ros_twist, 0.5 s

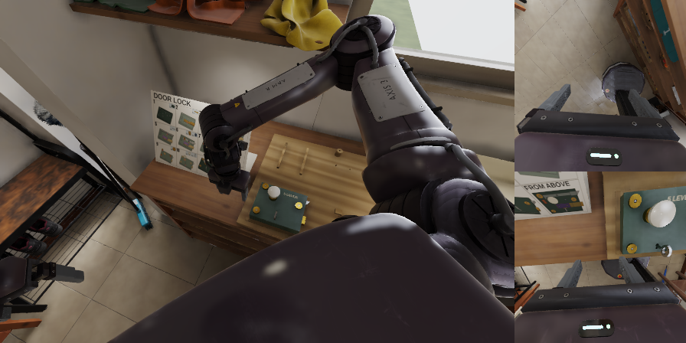R 410 -116 140, 0 0 -100, -76 -65 0, 70. L 333 312 264, 0 0 -100, 0 -100 0, 110. Base. Head -30 56. Camera 117 -35 696, 49 -29 -83, -50 -86 0

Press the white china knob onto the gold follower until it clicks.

finished: true
